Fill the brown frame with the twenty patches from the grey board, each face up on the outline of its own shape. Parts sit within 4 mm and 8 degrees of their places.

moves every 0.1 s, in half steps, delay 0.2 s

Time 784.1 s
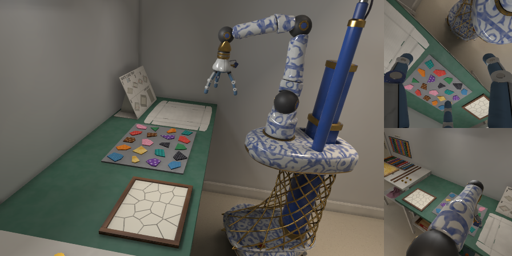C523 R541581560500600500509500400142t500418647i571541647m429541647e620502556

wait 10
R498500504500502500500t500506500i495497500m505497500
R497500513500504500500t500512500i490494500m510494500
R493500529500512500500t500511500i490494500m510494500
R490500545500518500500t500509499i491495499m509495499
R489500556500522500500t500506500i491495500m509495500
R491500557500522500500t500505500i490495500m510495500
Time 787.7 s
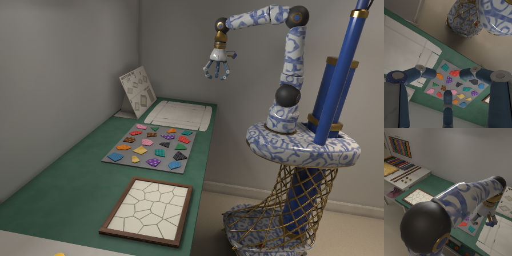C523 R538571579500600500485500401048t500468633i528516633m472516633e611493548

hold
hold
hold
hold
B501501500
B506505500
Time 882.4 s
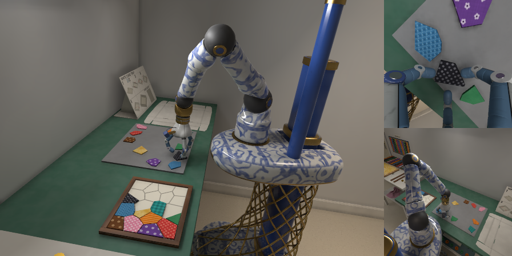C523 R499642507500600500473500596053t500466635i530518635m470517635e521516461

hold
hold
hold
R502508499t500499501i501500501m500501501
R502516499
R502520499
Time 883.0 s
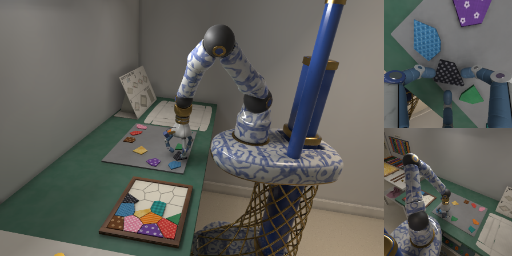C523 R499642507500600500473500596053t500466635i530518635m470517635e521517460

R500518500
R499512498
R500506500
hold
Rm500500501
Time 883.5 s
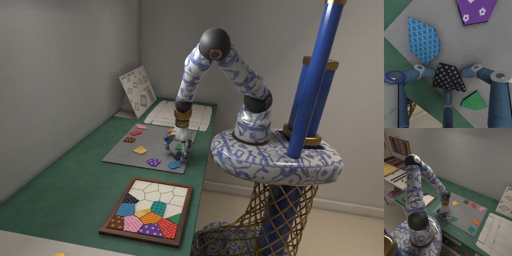C523 R499646507500600500473500596054t500465636i530517636m470518636e518520461

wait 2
R502506499498498501500t500505497i495497497m505497497
R502508499
R499508498
Rt500498501i500501500m499500500
Rt500500502i498499500m502499500
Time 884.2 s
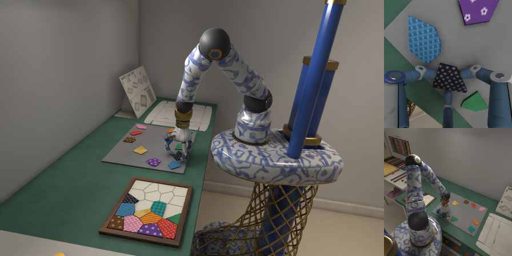C523 R499647507500600500472500596047t500469634i528516633m473516633e518520461

R500502500t500501501i496498499m504498499
R500498500
R500492500t500503498i495497498m505497498
R500476494500496500500t500504497
R500464484500488500500i496497498
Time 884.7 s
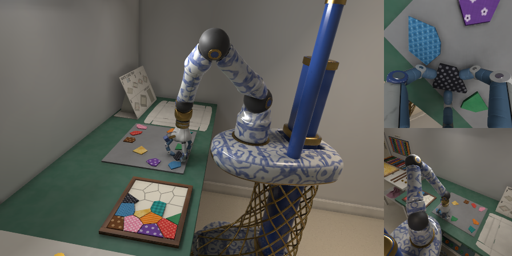C523 R499647507500600500472500596046t500468634i527515633m474515633e518520461

R498468463500470500500t500504498
R496478436500450500500m504497498e551480470
R495484410500430500500i496496497
R495488395500416500500
R493490386500410500500
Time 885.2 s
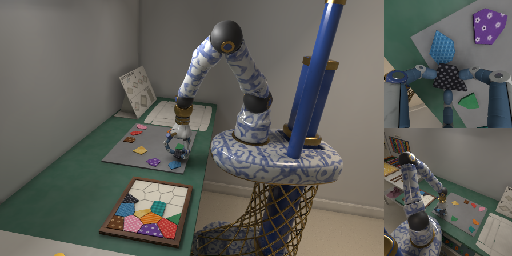C523 R498640499500600500451500587045t500468633i526515633m474515632e528513458

R493494383500408500500e549494472
R495498385498408501500e539502472
R496502386498410501500
R495506385497410500500
R493508386497408500500
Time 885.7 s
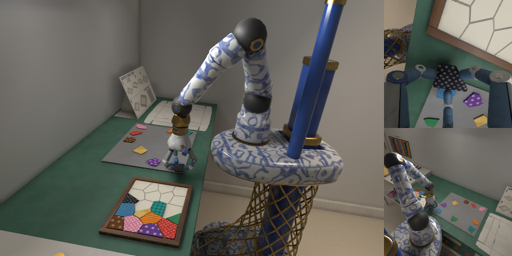C523 R496638468500600501402500519045t500468633i526515632m475515632e543511450

R492510387497410500500e509520474
R494510390497412500500
R495510400498422501500
R495508416498432501500
R496508436497448500500i496495498
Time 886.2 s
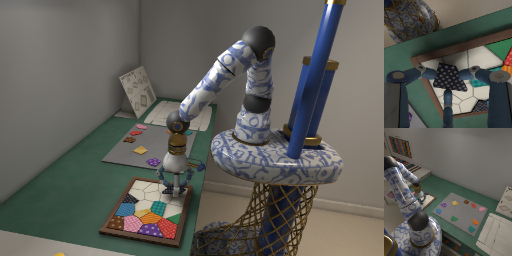C523 R494640436500600501423501436045t500468633i526515632m475515632e546516442

R497506456497466500500
R498502476497480500500
R499500490498492501500
R500500497498498501500
hold
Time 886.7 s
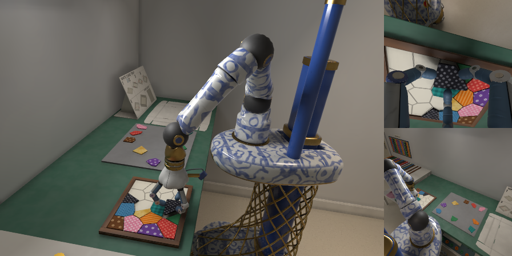C523 R493642419500600500458500409045t500468633i527514633m475514632e545520439

hold
hold
hold
R500504503500508500500
R500510506500514500500e502510490
R500512506500510500500t500505497m503498499
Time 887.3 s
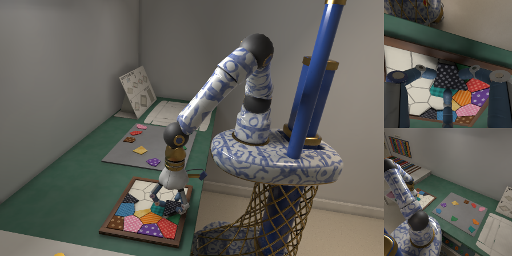C523 R493642419500600500459500409045t500468633i527514633m475514632e545520439

R500510503
R500506503
R500502500
hold
hold
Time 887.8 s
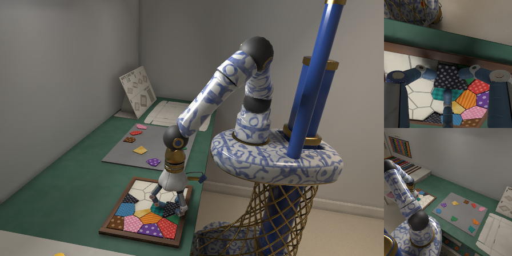C523 R493645420500600500453500412045t500469633i528514633m475514633e545522437

R501500502
hold
R500500500t500503499i496497498m503499499
Rt500501500i499499500m501500500
Rt500500501i501500500m499500500
R503496500t500498502i501501500m498501500
R501488502500502500500t500499501i502501501
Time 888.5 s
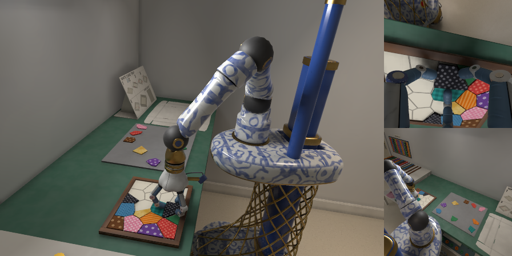C523 R493645420500600500453500412045t500469633i528514633m475514633e545522437

R501472507502506499500i501502501m497502501
R500460518502512499500
R499464543500530500500t500499500
R499476571500550500500
R500486597502570499500e505474525
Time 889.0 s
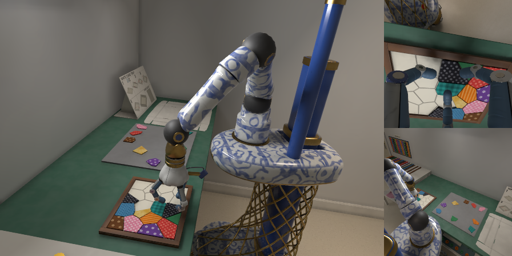C523 R493639422500600500448500414049t500468634i529516634m472515633e547518440

R500490618502586499500e501478523
R499496626502592499500e489482525
R499504629502592499500e477490522
R500512628502592499500
R499516623503590500500
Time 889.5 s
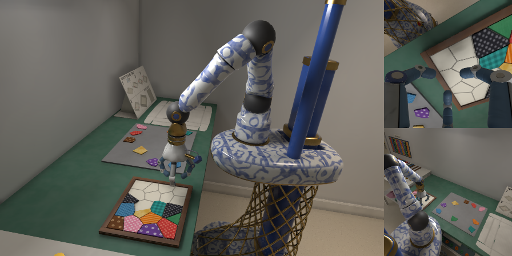C523 R493635450500600499405500468050t500467634i529516634m471516634e546511447

R500518612502580499500
R500520597502568499500e452518514
R499518574502554499500
R500514550502536499500
R500508528503520500500
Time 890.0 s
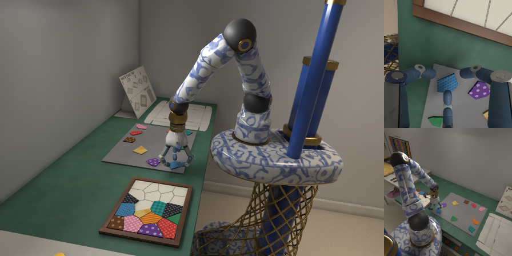C523 R494640482500600499411500546050t500467634i529516634m471516634e534512454

R500504513503508500500
R500502503
R500502500500500500500
R500500500
hold
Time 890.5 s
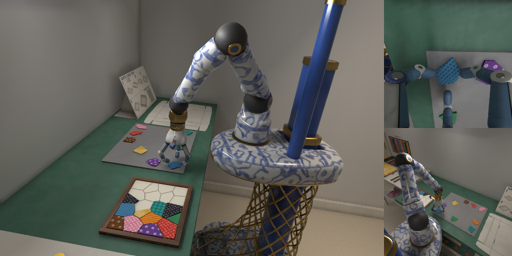C523 R494642489500600500422500562050t500467634i529516634m471516634e529515455

hold
hold
R497508500t500497503i502502503m498502503
R497514500
R497516500m498502503
R500516500
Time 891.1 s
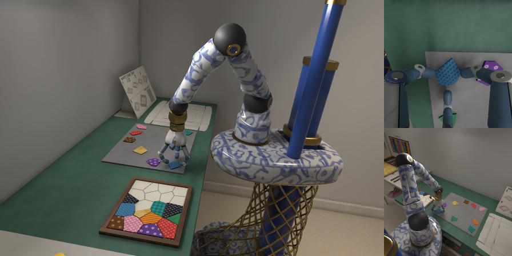C523 R494643489500600500422500562053t500466636i530517636m470517635e528515455

R500512500
hold
hold
R499506498t500502499i497499497m503498497
R499508498t500506496i495498496m505497496
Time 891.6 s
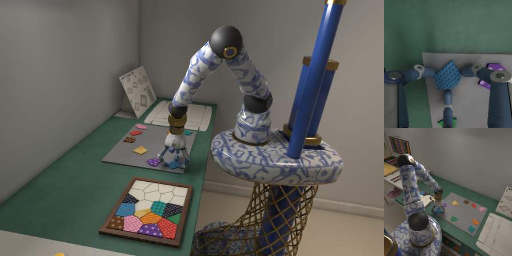C523 R493646490500600501422500562056t500464637i531518637m469518637e526517455

R499508498i495497497m505497497
R498504501498500501500i496497498m504498498
R500502500t500499502i499499500m502499500
Rt500501502i496498499m504498499
R500496500
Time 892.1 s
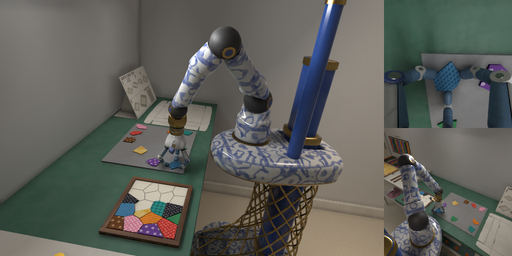C523 R493647489500600500422500562048t500468634i528516633m472516633e525518455

R499490498m504498499
R498476494
R496462485t500505495i495497497m506497497
R488466461502504499500t500506494m506496497e539492472
R475478432502508499500t500506495e540508454
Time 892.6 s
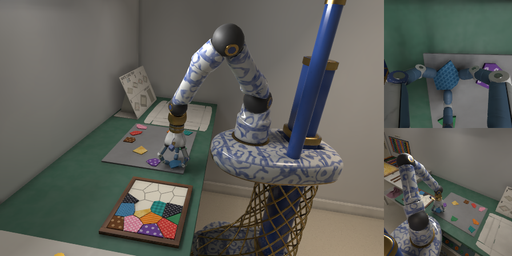C523 R493643488500600500422500562046t500467636i526515633m473515633e527516456

R466486406502508499500t500505497e539520447
R462490389500510500500e536530446
R458496378500512500500e529538447
R457502377499512498500e519544451
R457508380499512498500e510550455
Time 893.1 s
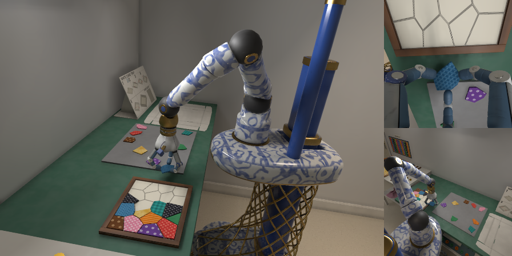C523 R484638465500600500427500568046t500468633i526515633m473516633e538518444

R456512383498512501500e503554461
R463514393498510501500e499552467
R468514409498508501500e492546475
R473512431497506500500e490536485
R481510453497504500500m506494497
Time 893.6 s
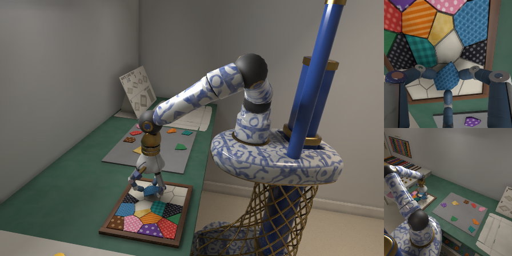C523 R473640433500600501435499576046t500468633i526515633m473516633e541533431

R489506475
R494502490498502501500
hold
R498500501498500501500
R500500500
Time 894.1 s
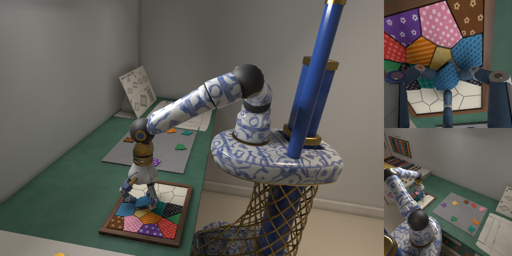C523 R469642423500600500437500578046t500467633i526515632m473515633e539539429

R500500500
hold
hold
R498504501
R497508503500498500500
R497510503
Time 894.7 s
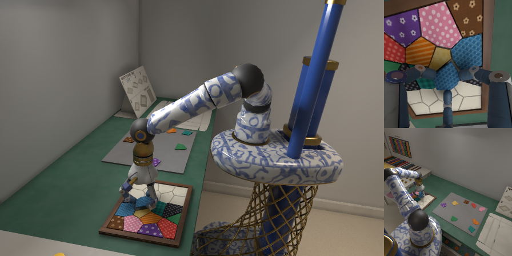C523 R469642423500600500437500577046t500467633i526515632m473515633e539539429

R498508501
R500506500
Ri496497499m507494496
hold
hold
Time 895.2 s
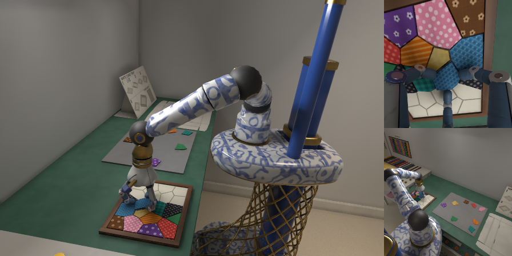C523 R468644424500600500436500577046t500467633i526515632m473515633e538541429

R503500500t500503499i498499499m503497498
Rt500501500i500500499m500500501
R500494500500498500500t500499500i501501499m499501501
R498486501t500498502i502501500m498501503
R498476507i503502502m499501502
